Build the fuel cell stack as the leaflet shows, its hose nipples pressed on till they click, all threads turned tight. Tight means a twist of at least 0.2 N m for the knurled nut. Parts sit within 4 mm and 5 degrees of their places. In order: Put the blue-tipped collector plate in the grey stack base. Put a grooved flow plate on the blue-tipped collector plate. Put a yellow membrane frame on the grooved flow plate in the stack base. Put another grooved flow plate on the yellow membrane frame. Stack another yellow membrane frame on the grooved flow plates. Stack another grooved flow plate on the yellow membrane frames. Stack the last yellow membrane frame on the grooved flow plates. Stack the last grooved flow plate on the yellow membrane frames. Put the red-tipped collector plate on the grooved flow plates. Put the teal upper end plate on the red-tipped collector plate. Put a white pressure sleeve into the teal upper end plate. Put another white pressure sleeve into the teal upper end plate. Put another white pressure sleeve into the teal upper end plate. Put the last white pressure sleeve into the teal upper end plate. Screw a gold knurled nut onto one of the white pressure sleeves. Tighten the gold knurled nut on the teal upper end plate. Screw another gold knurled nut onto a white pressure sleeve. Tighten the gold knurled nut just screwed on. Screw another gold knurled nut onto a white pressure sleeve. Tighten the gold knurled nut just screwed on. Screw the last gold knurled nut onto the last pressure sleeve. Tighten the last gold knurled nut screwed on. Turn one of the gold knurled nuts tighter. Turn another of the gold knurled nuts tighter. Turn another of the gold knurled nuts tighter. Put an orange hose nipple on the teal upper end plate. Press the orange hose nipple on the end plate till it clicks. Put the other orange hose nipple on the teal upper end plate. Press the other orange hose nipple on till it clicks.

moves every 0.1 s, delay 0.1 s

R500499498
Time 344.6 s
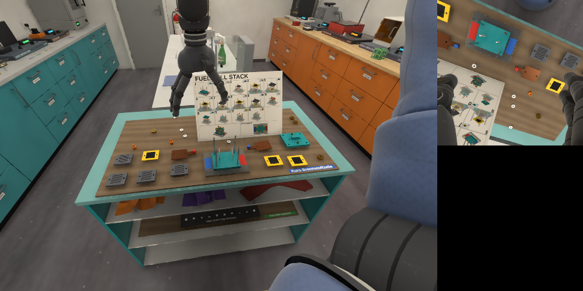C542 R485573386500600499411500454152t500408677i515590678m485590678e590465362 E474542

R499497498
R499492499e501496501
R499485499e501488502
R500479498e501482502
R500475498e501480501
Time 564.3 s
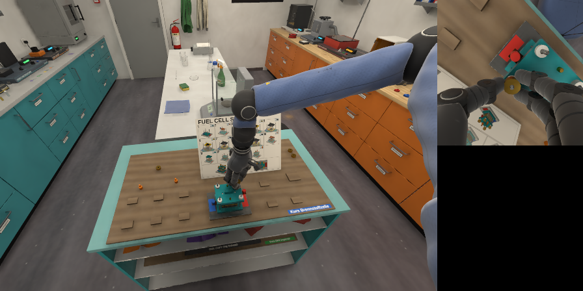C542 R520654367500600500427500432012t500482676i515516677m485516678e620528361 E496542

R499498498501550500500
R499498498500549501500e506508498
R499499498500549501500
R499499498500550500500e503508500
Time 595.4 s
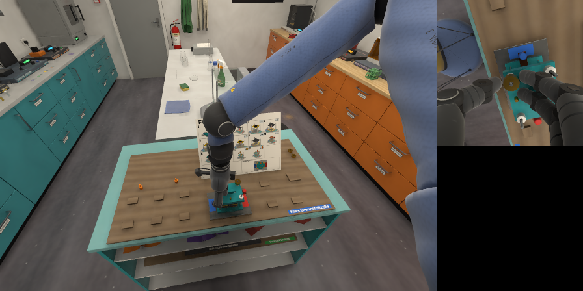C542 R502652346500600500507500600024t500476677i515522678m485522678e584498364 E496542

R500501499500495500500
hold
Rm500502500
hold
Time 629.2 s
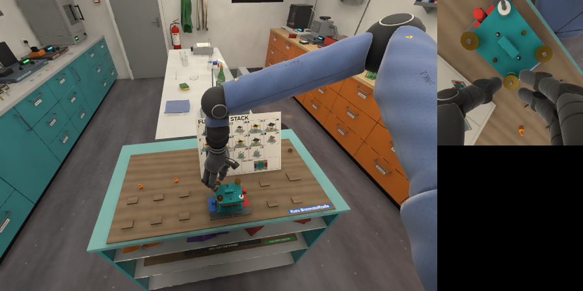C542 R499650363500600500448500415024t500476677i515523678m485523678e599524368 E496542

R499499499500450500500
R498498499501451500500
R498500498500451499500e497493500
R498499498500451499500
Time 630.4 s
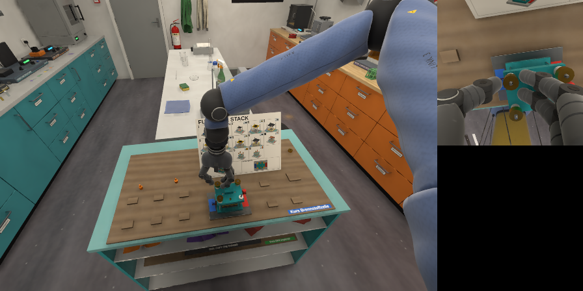C542 R499651363500600500600500506024t500476677i515523678m485523678e592511367 E496542

R500498498500450500500
R500498498500451500500
R499499498500451499500
R499501499500453499500e495492499
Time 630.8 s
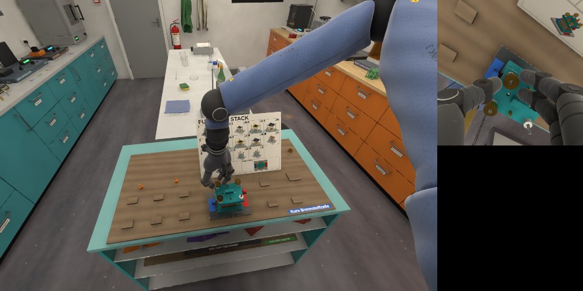C542 R499650362500600500571500570024t500476677i515523678m485523678e591506366 E496542

R500503499500457500500
R500504499500467500500
R500505499500480500500
R499504499500491500500
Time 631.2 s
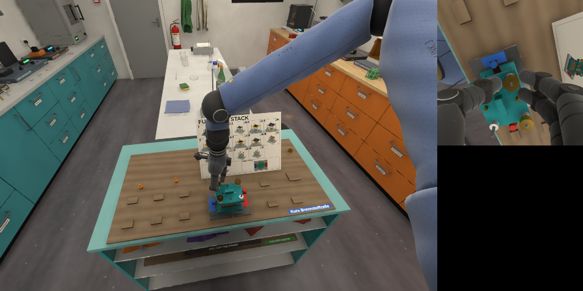C542 R499652362500600500518500598024t500476677i515523678m485523678e589504365 E496542

R499501499500497500500
hold
hold
hold
hold
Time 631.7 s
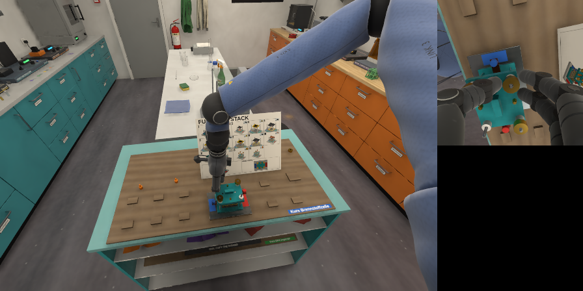C542 R499653362500600500509500600024t500476677i515523678m485523678e588504366 E496542

hold
R498499498
hold
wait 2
R500498499500501500500t500505500i500495500m500495500
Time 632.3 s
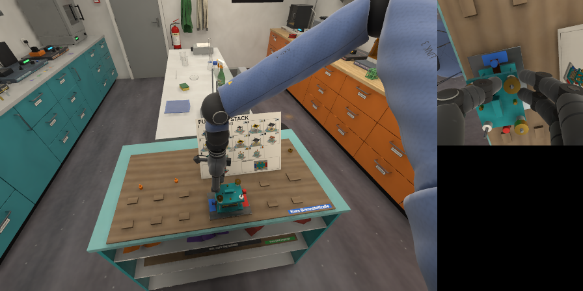C542 R499653362500600500509500600024t500476677i515523678m485523678e588504366 E496542

R500498499500502500500
R500499499500506500500t500505500i500495500m500495500
R499499499500511500500t500500499i500495500m500495500e500501500
R499499500500522500500i500500499m500495500
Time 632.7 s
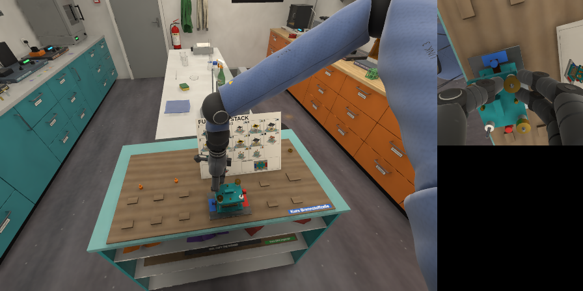C542 R499653362500600499516501599016t500480677i515519678m485518678e589505366 E496542

R498499499500534500500i500501500m500494500
R498500499500543500500t500506499i500497499m500497499
R498499499500548500500t500513496i500491497m500493496e506512503
R498499500500550500500t500518493i500486495m500488494
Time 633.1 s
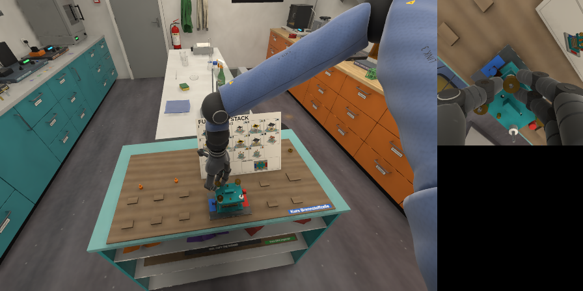C542 R499653362500600499563501578015t500480676i515518678m485516679e590507366 E496542

R498499500501550500500t500519493i500486495m500486494
R499499500501550500500e507513502
R499499501500550500500t500517493
R499499501500551500500e507513502
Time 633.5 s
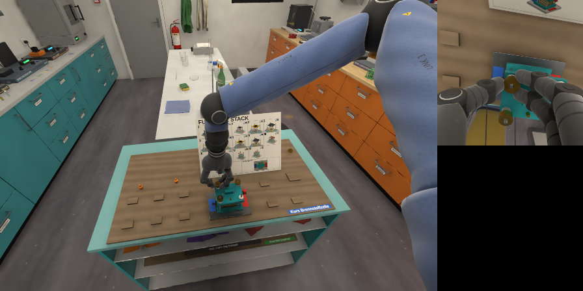C542 R499653362500600500599500516012t500481676i515516678m485515678e592512367 E496542

R500499501500551500500
R500499500500550500500e507512501
R500499500500550500500
R500499500501550500500e507511501
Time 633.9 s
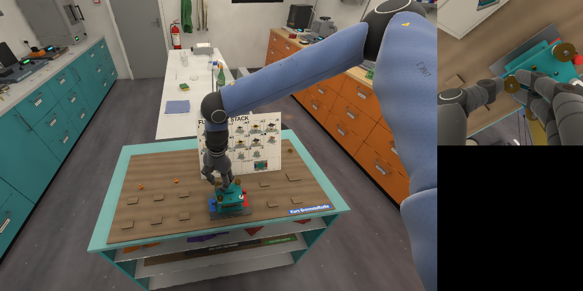C542 R499653363500600499584500446012t500481676i515516678m485515678e594517368 E496542

R500499500501550500500
R501499500500550500500e507510500
R501499500500551501500
R501499500500551500500e507510500
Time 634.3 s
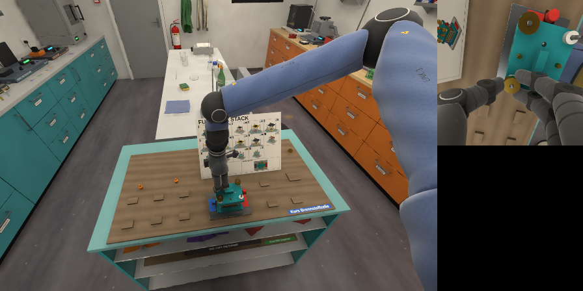C542 R499653363500600500526500403012t500482676i515516678m485515678e596521368 E496542

R501499499500550500500
R501499499500550500500
R501499499501550500500e506509500
R501499499500550500500
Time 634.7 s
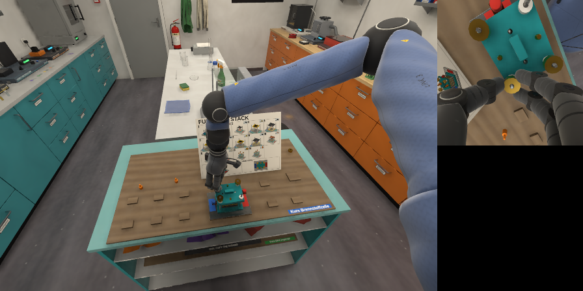C542 R500653363500600500454499411012t500482676i515516678m485516678e599526369 E496542

R500499498500550500500
R500499498500549500500e505509500
R500499498500548500500
R500499498500548500500
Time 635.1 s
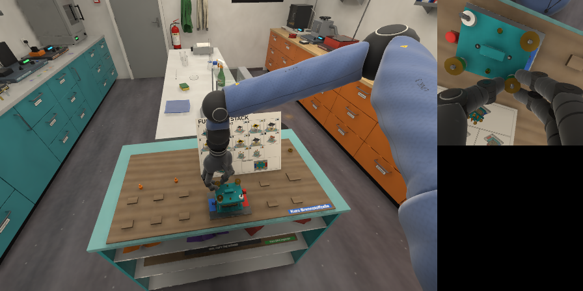C542 R500653363500600500407500464012t500482676i515516678m485516678e600529369 E496542

R500499498500548500500e505509500
R499499498501548500500
R499499498501548500500
R499499498500549500500e504508500
